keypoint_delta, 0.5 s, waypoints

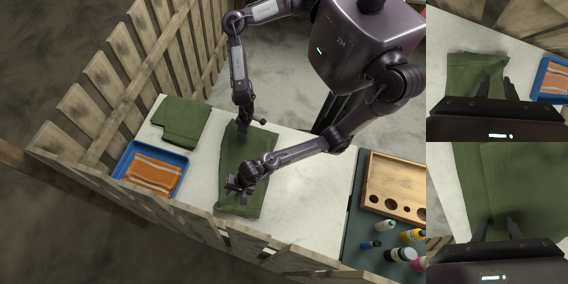R 52 1188 650, -3 100 -8, -36 -9 -93, 42. L -19 1065 297, -33 94 -11, -93 -30 21, 30. Base. Camera 1211, -8 89 45, 100 9 0

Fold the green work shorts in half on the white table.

R497500493492498478509502522 L500501500 B500500500
